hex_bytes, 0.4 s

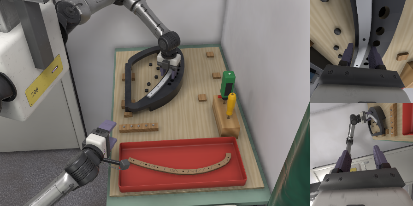R -162 841 742, 37 14 92, -5 99 -13, 60. L 44 1009 1251, 0 100 0, 92 0 -40, 42. Base. Camera 1084, -1 69 72, 100 2 0

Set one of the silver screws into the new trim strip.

8008008008008008005D67EB8047028037FD80F880800800800
